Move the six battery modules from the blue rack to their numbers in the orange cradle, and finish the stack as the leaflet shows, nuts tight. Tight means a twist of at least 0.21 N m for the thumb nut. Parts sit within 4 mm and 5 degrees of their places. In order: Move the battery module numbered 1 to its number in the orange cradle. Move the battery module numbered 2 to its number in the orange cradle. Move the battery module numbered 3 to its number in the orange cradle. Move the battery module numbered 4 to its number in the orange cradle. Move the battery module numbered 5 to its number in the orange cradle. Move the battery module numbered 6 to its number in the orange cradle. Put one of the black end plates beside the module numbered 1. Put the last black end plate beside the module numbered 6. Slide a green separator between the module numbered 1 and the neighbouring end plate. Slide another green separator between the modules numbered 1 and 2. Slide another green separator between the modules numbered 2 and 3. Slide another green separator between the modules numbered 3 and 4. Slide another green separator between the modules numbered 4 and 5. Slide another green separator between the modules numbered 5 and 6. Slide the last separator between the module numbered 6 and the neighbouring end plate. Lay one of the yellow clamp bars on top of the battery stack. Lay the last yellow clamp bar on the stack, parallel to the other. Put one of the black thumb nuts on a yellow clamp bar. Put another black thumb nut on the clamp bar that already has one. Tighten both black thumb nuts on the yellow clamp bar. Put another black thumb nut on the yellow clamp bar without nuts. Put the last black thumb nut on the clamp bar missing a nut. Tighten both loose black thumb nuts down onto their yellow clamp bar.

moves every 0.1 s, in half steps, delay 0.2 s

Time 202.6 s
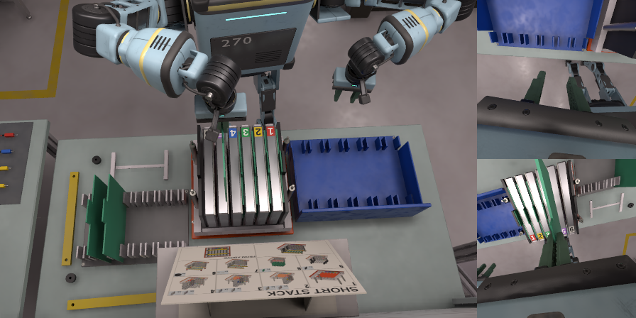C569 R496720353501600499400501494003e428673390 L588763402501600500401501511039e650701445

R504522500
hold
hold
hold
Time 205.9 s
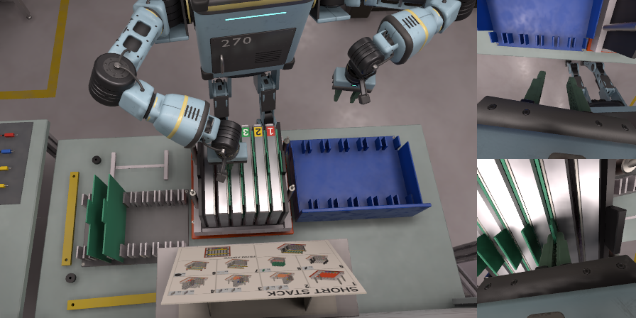C569 R498784354502600500400502494003e430698376 L588763402501600500401501511039e650701445

hold
hold
hold
R500488500
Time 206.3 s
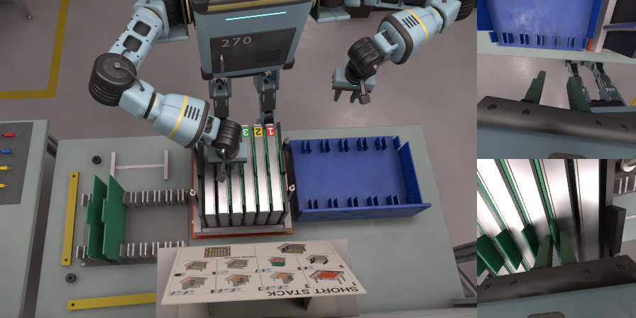C569 R498784354502600500400502495014e430698376 L588763402501600500401501511039e650701445

R500466500
R496450498498500499512
R487446495
R472458490
R453476482e464488517
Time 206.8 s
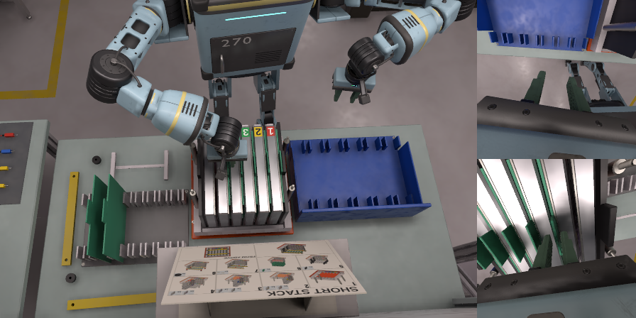C569 R497776353502600499400502495026e427694378 L588763402501600500401501511039e650701445

R433492474
R417496465
R405500461
R399502460e439514526
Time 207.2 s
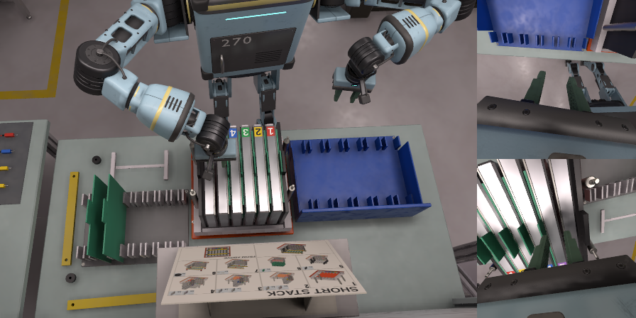C569 R486771349502600499400502495026e417694383 L588763402501600500401501511039e650701445

R399500460e445512527
R401500461e449514528
R403498460499498502500e456514527
R403502460e459526522
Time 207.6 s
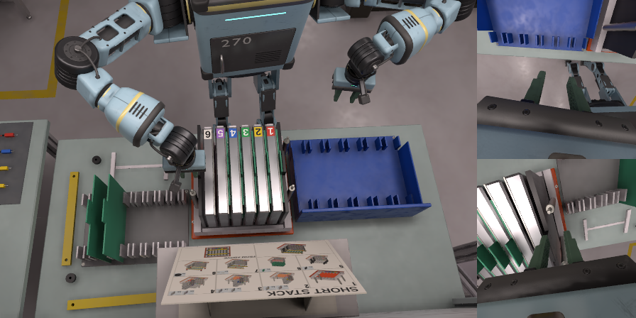C569 R464771340502600499400502495026e404697389 L588763402501600500401501511039e651701445

R402500459e460534520
R401502461e467528519
R399498460500500500500e478514516
R402500459
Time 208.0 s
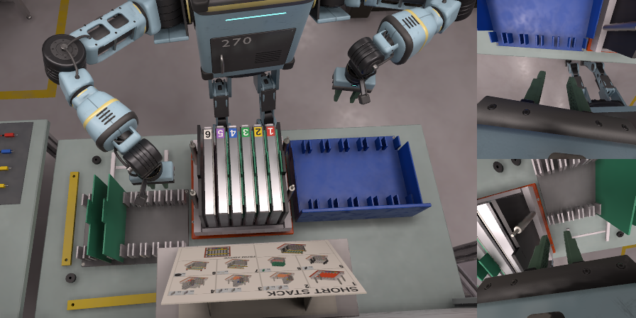C569 R443772332501600499400501494026e396703393 L588763402501600500401501511039e651701445

R405504461
R406500460
R412498465
R426500473
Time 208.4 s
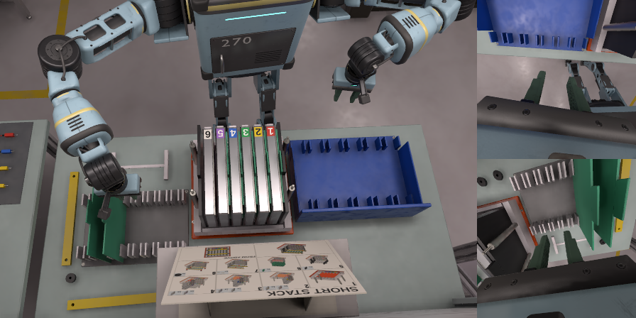C569 R421772323501600499400501494026e393706395 L588763402501600500401501511039e650701445

R449506480
R469514486e506502492
R486516493
hold
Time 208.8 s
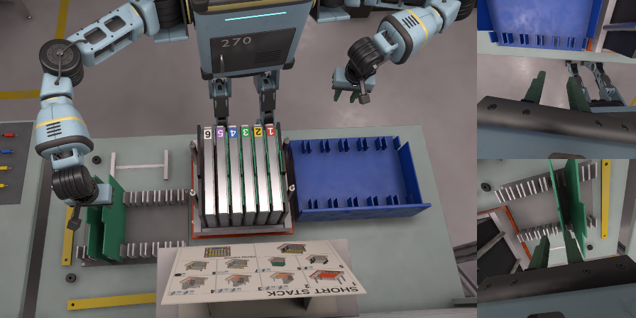C569 R407773318501600499400501494026e394708394 L588763402501600500401501511039e651701445

R500500500
hold
hold
R500516500
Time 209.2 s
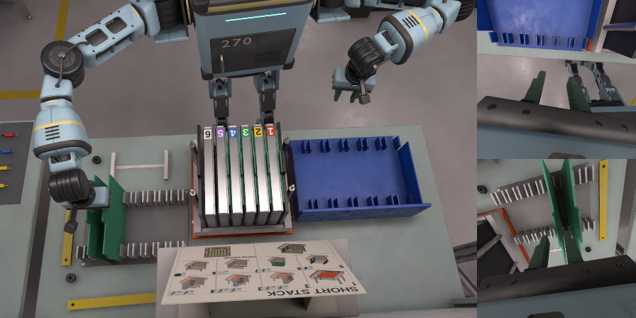C569 R406774317500600499400500494026e394708393 L588763402501600500401501511039e651701445

R500530500
R500540500499500502500
R500542500
R500538500
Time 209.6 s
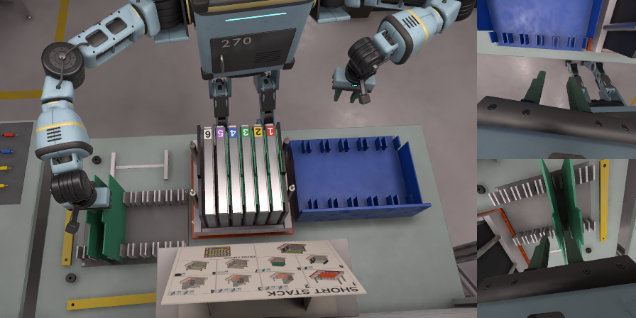C569 R406778317500600499400500494026e394711393 L588763402501600500401501511039e651701445

R498528499
R500516500
hold
hold
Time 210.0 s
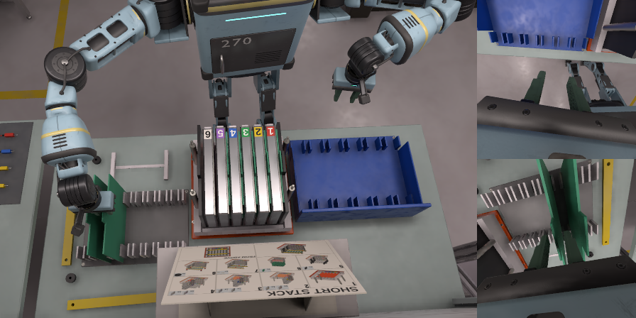C569 R406786317499600499400499494026e394713392 L588763402501600500401501511039e651701445

R500500500502500501474
hold
R500500500500500500500
hold
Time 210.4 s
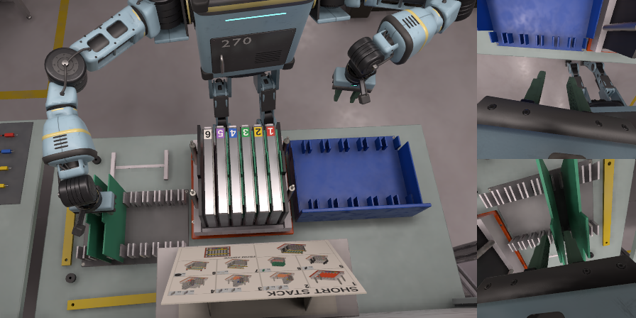C569 R406786318499600499400499494017e395713392 L588763402501600500401501511039e651701445

R500496500
R501484503
R501466507
R502452510
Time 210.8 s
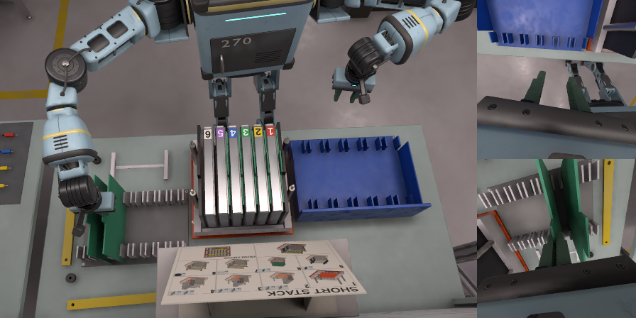C569 R406786318499600499400499494003e394713393 L588763402501600500401501511039e651701445

R501440512e493472514
R501422512e492466516
R500406513e491464518
R500402521e489466521
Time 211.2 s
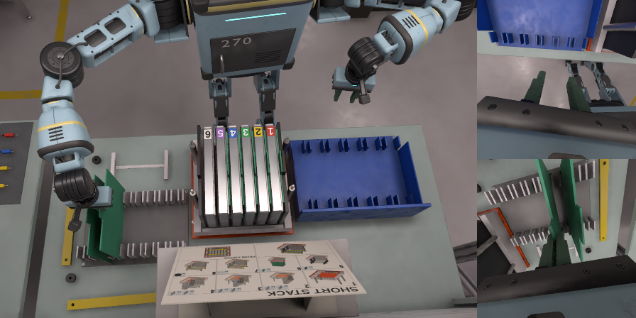C569 R406774320499600499400499494003e392707396 L588763402501600500401501511039e650701445

R499392524e486464527
R497394535e484468530
R496398541e483472532
R498396542e485470533
